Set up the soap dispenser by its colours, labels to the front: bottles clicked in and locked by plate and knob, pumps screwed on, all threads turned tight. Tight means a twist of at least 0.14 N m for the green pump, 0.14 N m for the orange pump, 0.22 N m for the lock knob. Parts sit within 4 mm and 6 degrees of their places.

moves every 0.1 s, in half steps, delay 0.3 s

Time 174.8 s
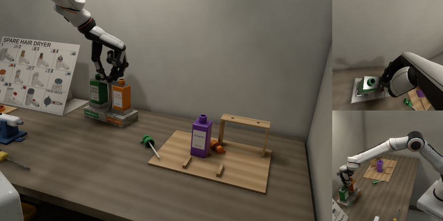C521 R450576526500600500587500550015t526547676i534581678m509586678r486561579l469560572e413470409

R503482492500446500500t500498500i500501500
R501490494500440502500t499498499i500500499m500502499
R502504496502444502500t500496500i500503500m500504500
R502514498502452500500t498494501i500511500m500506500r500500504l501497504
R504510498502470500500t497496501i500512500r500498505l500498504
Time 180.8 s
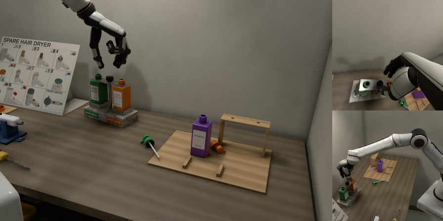C521 R451563525500600500585500552040t521536676i534597678m509597678r486557594l469555584e413466405

hold
hold
hold
Rt500496501i499505502m500497498
Rt500483503i497520504m498480485
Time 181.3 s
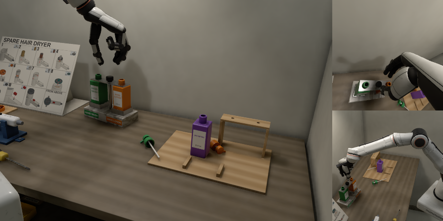C521 R451561525500600500585500552040t521536676i534597678m509597678r486557594l469555584e413466404

Rt500465502i493535502m498466459
Rt500458498i492538498m500471442
Rt500467496i492529495m501490452
Ri494515495m502499473
Rm501500489
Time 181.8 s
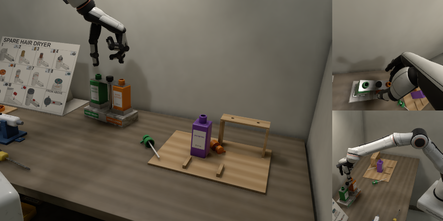C521 R451561525500600500585500552066t521510680i529627681m507567646r486557594l469555584e413466404

Ri499503499
hold
hold
hold
R509504487496500500500t500506501i499498500
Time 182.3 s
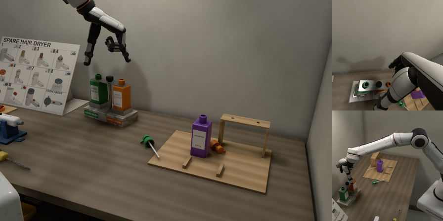C521 R451561525500600500585500552097t521485675i522645677m509562606r486557594l469555584e413466404

R520514474494502497500t500511501i499493501
R532524457489504495500t500515501i499489501
R543530444485506493500t500513500i500486501
R552538433481508492500t500512500i500486500
R556544429479508490500t500512500i500487500
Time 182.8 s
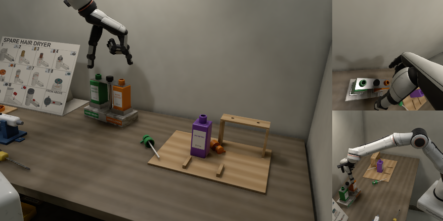C521 R454563521502600496586500551087t521494677i521642677m509562606r486557594l469555584e413466404

R558546426479508488500t500514500i500488500
R558544426479508488500t500512500i500487500
R557546424479508490500t500510500i500487500
R559548424479506490500t500509500i500488500
R559548424477506488500t500509500i500489500
